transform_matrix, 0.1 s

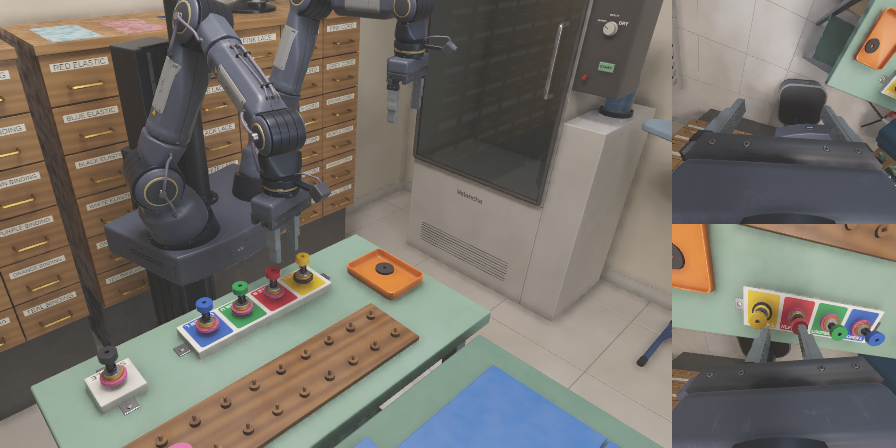R 427 -221 111, 0 0 -100, -1 -100 0, 40. L 443 214 259, 0 0 -100, 0 -100 0, 110. Base. Camera 928 -832 624, -46 73 -50, 84 54 1
right matrix: 1.000 -0.007 -0.001 0.427 -0.007 -1.000 -0.003 -0.221 -0.001 0.003 -1.000 0.111; gripper: 0.040
left matrix: 1.000 0.000 -0.002 0.443 0.000 -1.000 0.002 0.214 -0.002 -0.002 -1.000 0.259; gripper: 0.110
base: 0.000 0.000 0.000

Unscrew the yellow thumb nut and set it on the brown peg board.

right matrix: 0.997 0.079 -0.002 0.436 0.079 -0.997 -0.004 -0.185 -0.002 0.004 -1.000 0.103
left matrix: 1.000 0.000 -0.001 0.443 0.000 -1.000 0.002 0.214 -0.001 -0.002 -1.000 0.259
